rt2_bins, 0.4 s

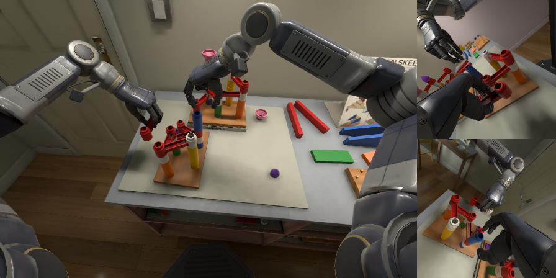R 501 -8 1071, 1 1 -100, 26 97 1, 43, tips 15 18 124, 24 75 125, 6 76 125, -10 41 63, -22 40 58. L 513 173 988, -2 -10 -99, 21 97 -11, 15, tips 16 -33 124, 23 -63 125, 7 -63 125, -10 -43 56, -22 -42 51. Base. Camera 110 -1 1396, 62 -3 -78, -5 -100 0

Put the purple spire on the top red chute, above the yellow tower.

0 101 69 92 126 129 128 141 128 128 128 128 128 128 128 128 128 128 128 130 129 128 129 113 77 175 128 128 128 255 128 128 128 128 128 128 128 128 128 128 128 128 128 128 128 128 128 128
